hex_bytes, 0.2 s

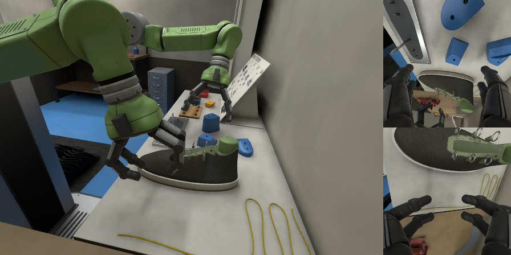R -52 242 267, 33 94 -6, 94 -33 -3, 53, tips 18 -35 134, 18 34 133, -18 34 134, -18 -33 133. L 66 233 541, -19 90 -40, 97 11 -22, 126, tips 18 74 147, 18 -74 147, -18 -74 147, -18 74 147. Base. Camera 349, 3 47 88, 100 -7 0

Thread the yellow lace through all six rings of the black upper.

76C7D28438A4835574AD78008577D68007BD7F48007C77ED80083A7F3800800800800800800000800800800800800800800800800800800800800800800
